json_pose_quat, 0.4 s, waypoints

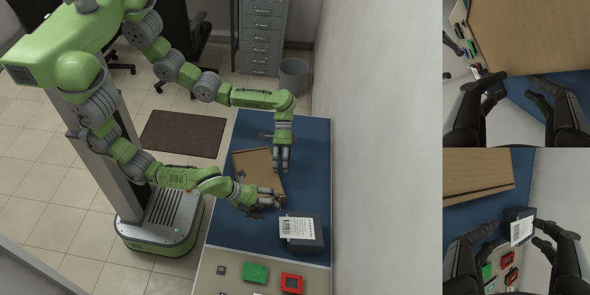R 617 -259 130, 73 14 -67, 66 12 74, 56, tips 19 -36 146, 18 36 146, -18 36 147, -18 -36 147. L 646 -56 75, 10 -70 -71, 15 71 -68, 32, tips 19 24 146, 18 -24 147, -18 -24 147, -18 23 146. Base. Camera 607 -771 1091, -16 60 -79, 98 21 -5
{"right": {"position": [0.617, -0.259, 0.130], "rotation": [0.257, 0.585, 0.704, 0.310], "gripper": 0.056, "thumb": [0.019, -0.036, 0.146], "index": [0.018, 0.036, 0.146], "middle": [-0.018, 0.036, 0.147], "ring": [-0.018, -0.036, 0.147]}, "left": {"position": [0.646, -0.056, 0.075], "rotation": [0.076, 0.048, 0.923, -0.375], "gripper": 0.032, "thumb": [0.019, 0.024, 0.146], "index": [0.018, -0.024, 0.147], "middle": [-0.018, -0.024, 0.147], "ring": [-0.018, 0.023, 0.146]}, "base": [0.000, 0.000, 0.000]}

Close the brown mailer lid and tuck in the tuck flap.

{"right": {"position": [0.641, -0.299, 0.128], "rotation": [0.284, 0.594, 0.681, 0.322], "ring": [-0.018, -0.036, 0.146]}, "left": {"position": [0.646, -0.056, 0.074], "thumb": [0.018, 0.024, 0.147], "middle": [-0.018, -0.024, 0.146], "ring": [-0.018, 0.024, 0.147]}}
